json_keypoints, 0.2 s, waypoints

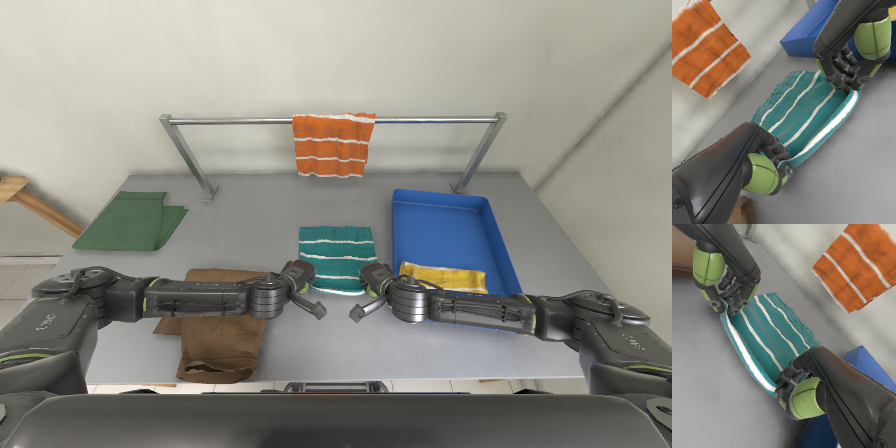R 351 -90 23, 4 2 -100, 94 34 4, 0, tips 17 45 121, 21 57 125, 4 55 124, -13 53 122, -28 55 109. L 359 83 23, 5 -1 -100, -94 35 -5, 0, tips 16 -45 122, 20 -58 126, 4 -54 124, -13 -52 122, -28 -54 109. Base. Head 0 52. Camera 98 0 651, 61 0 -79, 0 -100 0
{"right": {"points": [346.2, -91.8, 142.4, 341.9, -93.3, 22.1, 360.7, -86.5, 22.9], "thumb": [17.0, 45.1, 121.0], "index": [21.0, 57.2, 124.9], "middle": [4.1, 55.1, 124.1], "ring": [-12.6, 53.2, 122.0], "little": [-28.0, 55.0, 109.3]}, "left": {"points": [352.8, 83.7, 142.5, 349.9, 86.5, 22.1, 368.7, 79.5, 23.2], "thumb": [15.9, -44.6, 121.6], "index": [20.5, -57.7, 125.5], "middle": [3.6, -54.1, 123.9], "ring": [-12.5, -51.8, 121.8], "little": [-28.1, -53.9, 109.4]}, "base": [0.0, 0.0, 0.000], "head": [0.000, 0.908]}

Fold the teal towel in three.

{"right": {"points": [353.5, -91.4, 161.3, 347.6, -94.0, 41.0, 366.3, -87.1, 41.6], "thumb": [17.9, 59.6, 114.7], "index": [20.0, 43.9, 119.7], "middle": [4.1, 50.5, 122.0], "ring": [-12.6, 51.6, 122.0], "little": [-27.9, 54.9, 109.4]}, "left": {"points": [361.1, 82.2, 160.8, 355.4, 86.8, 40.6, 374.2, 80.0, 41.1], "thumb": [17.8, -60.6, 114.3], "index": [19.7, -42.9, 119.8], "middle": [4.7, -50.0, 121.8], "ring": [-12.5, -51.1, 121.8], "little": [-27.1, -53.0, 109.4]}}
